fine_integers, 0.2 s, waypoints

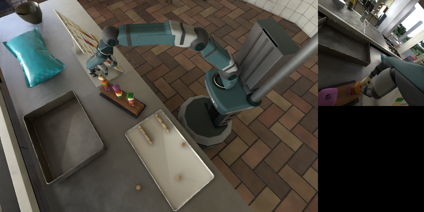R 762 -64 178, 0 0 -100, 99 -11 0, 15, tips 15 25 124, 15 65 125, 7 44 63. Camera 583 477 810, -9 -43 -90, -97 23 -1
76249,-6352,17835,-23423,-20925,-1,1467,1502,2502,12431,1493,6540,12529,682,4396,6294

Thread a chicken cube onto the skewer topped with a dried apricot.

76252,-6346,16066,-23431,-20929,-9,45,1587,3486,12245,1609,5618,12313,677,4398,6285
